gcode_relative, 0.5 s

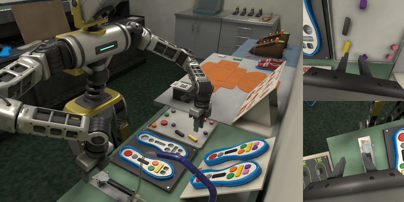R 326 -306 926, -29 -3 -96, -8 100 0, 50. L 453 204 865, 0 0 -100, 10 99 0, 30. Base. Camera 806 -603 1512, -53 68 -51, 79 61 -1

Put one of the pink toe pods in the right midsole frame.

T2 G91 G1 X8.0 Y111.4 Z-1.9 A-0.3 B-0.1 C-4.3 S30.2
